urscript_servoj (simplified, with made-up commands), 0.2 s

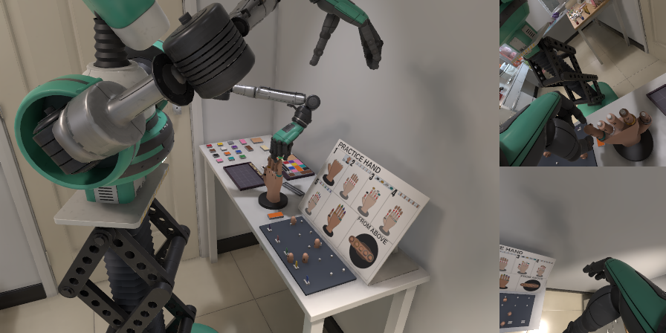R joints 123 16 -83 79 -96 95 -118, 491 13 630, 0 0 -100, 100 0 0, 96, tips 15 -12 123, 21 106 124, 4 106 125, -13 107 122, -28 104 102. L joints 54 58 -58 69 97 -112 -139, 393 401 205, -1 -2 -100, 86 51 -2, 12, tips 15 -28 124, 15 -66 125, 6 -43 69, -10 -40 64, -22 -40 57. Torso joints 377. Base. Camera 336 -772 792, -4 88 -47, 100 5 1
right: servoj([2.1512, 0.2871, -1.4434, 1.3755, -1.6695, 1.6585, -2.0630])
right: rq_move(0)
right: set_thumb([0.015, -0.012, 0.123])
right: set_index([0.021, 0.106, 0.124])
right: set_middle([0.004, 0.106, 0.125])
right: set_ring([-0.013, 0.107, 0.122])
right: set_little([-0.028, 0.104, 0.102])
left: servoj([0.9511, 1.0108, -1.0197, 1.2017, 1.6980, -1.9624, -2.4265])
left: rq_move(223)
left: set_thumb([0.015, -0.028, 0.124])
left: set_index([0.015, -0.066, 0.125])
left: set_middle([0.006, -0.043, 0.069])
left: set_ring([-0.010, -0.040, 0.064])
left: set_little([-0.022, -0.040, 0.057])
set_torso([0.377])
set_base([0.000, 0.000, 0.0000])

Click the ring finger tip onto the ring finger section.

left: servoj([0.9520, 1.0112, -1.0190, 1.2023, 1.6984, -1.9639, -2.4258])
left: rq_move(221)
left: set_middle([0.006, -0.043, 0.072])
left: set_ring([-0.010, -0.040, 0.065])
left: set_little([-0.022, -0.040, 0.058])
